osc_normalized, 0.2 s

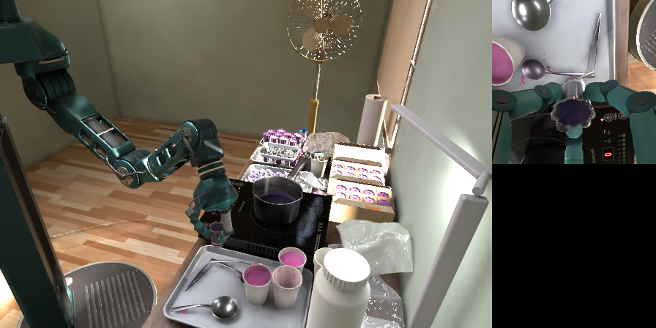R 371 -492 151, 0 1 -100, -10 99 1, 30, tips 0 -23 152, 19 11 152, -22 13 152. Camera 145 -1061 687, 41 77 -50, 89 -46 1

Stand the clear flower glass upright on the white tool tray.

[-0.064, -0.131, -0.123, 0.000, 0.006, -0.050, 0.79, 0.000, 0.000, 0.000, 0.000, 0.000, 0.000, 0.000, 0.000, 0.000]
